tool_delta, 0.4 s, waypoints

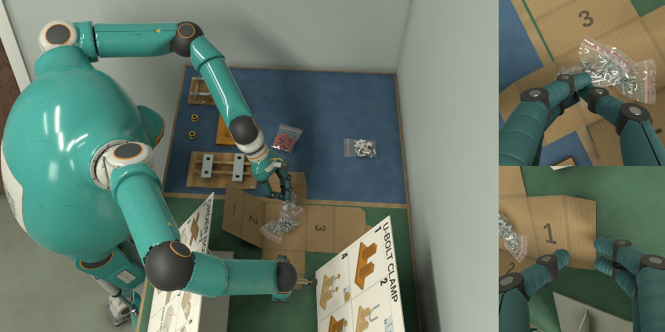R 74 1508 849, 5 88 46, -6 47 -88, 25, tips 0 -22 145, 12 20 147, -12 21 147. L 86 1490 1101, 45 87 -23, -55 7 -83, 0, tips 0 4 146, 12 1 146, -12 -9 148. Base. Camera 1557, 0 78 63, 100 0 0

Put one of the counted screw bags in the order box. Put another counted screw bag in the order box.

R500500500500500500501t500500500i500500500m500500499 L501523522500500500500t500483491i500510494m500518492 B500500500
